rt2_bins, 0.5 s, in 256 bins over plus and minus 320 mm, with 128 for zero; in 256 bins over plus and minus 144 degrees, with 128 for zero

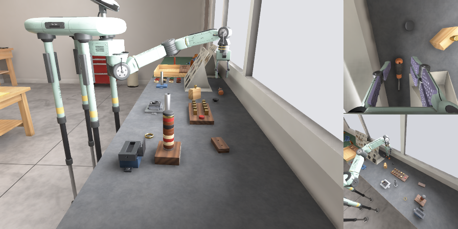R 839 154 140, 0 0 -100, -99 -11 0, 50. Base. Camera 877 -1285 417, -22 91 -36, 97 24 0

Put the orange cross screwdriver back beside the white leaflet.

1 128 128 128 128 128 128 149 128 128 128
